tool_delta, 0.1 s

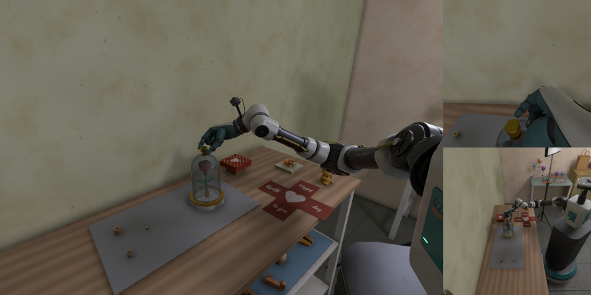R -71 307 731, -63 64 -43, -57 -1 82, 26, tips 15 18 125, 15 75 126, 6 44 70, -10 41 61, -22 40 55. Base. Camera 540, -1 38 92, 100 3 0

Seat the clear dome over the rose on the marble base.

R500500499500500500499t500498500i500502500m500499504r500500502l501500502 B500500500
